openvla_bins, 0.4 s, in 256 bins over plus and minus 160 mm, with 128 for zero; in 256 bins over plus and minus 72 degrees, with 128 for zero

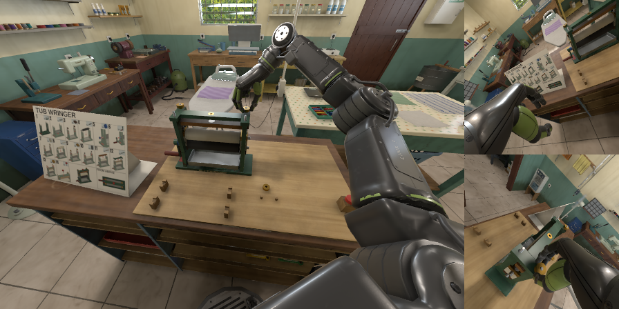R 53 -168 558, 0 74 67, -99 9 -10, 18, tips 15 31 124, 24 62 125, 6 66 126, -10 40 65, -21 39 58. L -433 78 192, 0 74 67, 14 66 -74, 40, tips 14 -20 124, 24 -74 126, 7 -75 125, -10 -40 66, -22 -40 59. Base. Head -23 42. Camera 527, 0 -74 -67

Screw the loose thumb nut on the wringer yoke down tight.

131 128 128 128 141 140 7 128 130 128 128 126 127 128 126 127 128 128 126 129 129 126 127 128 128 128 128 128 106 128 128 128 128 128 128 128 128 128 128 128 128 128 128 128 128 128 128 128 128
